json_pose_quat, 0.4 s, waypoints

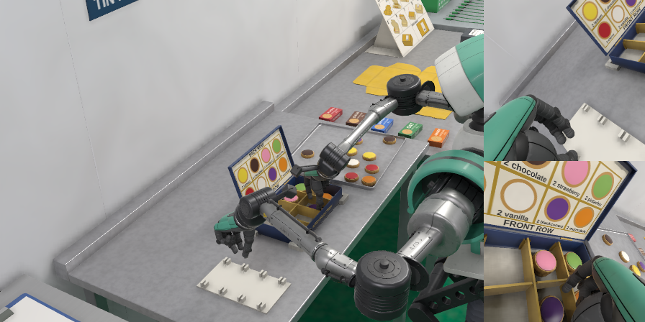R 486 -20 41, 0 0 -100, 77 -64 0, 29, tips 15 16 125, 15 77 125, 6 44 66, -10 42 59, -21 40 54. L 486 359 130, 0 -1 -100, -93 36 0, 14, tips 15 -32 124, 23 -62 126, 7 -61 125, -10 -40 66, -21 -39 59. Base. Camera -230 1365 1089, 49 -71 -50, -84 -53 -7
{"right": {"position": [0.486, -0.020, 0.041], "rotation": [0.001, 0.906, 0.423, 0.002], "gripper": 0.029, "thumb": [0.015, 0.016, 0.125], "index": [0.015, 0.077, 0.125], "middle": [0.006, 0.044, 0.066], "ring": [-0.010, 0.042, 0.059], "little": [-0.021, 0.040, 0.054]}, "left": {"position": [0.486, 0.359, 0.130], "rotation": [0.001, 0.567, -0.824, 0.004], "gripper": 0.014, "thumb": [0.015, -0.032, 0.124], "index": [0.023, -0.062, 0.126], "middle": [0.007, -0.061, 0.125], "ring": [-0.010, -0.040, 0.066], "little": [-0.021, -0.039, 0.059]}, "base": [0.000, 0.000, 0.000]}

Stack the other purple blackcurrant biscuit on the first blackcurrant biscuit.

{"right": {"position": [0.504, -0.160, 0.068], "gripper": 0.035, "thumb": [0.015, 0.012, 0.125], "index": [0.015, 0.081, 0.125], "middle": [0.006, 0.043, 0.074], "ring": [-0.010, 0.040, 0.066], "little": [-0.022, 0.040, 0.058]}, "left": {"index": [0.023, -0.061, 0.126], "middle": [0.007, -0.062, 0.125]}}
